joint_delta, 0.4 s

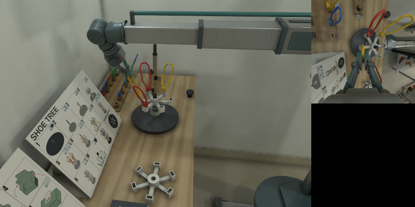R joints 0 89 234 236 -17 -109 -98, 900 -58 242, -35 -28 -89, -93 -4 38, 5. Torso joints 705. Base. Camera 652 834 749, 12 -80 -59, -99 -14 -1

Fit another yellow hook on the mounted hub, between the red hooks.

R500499501501499496499518
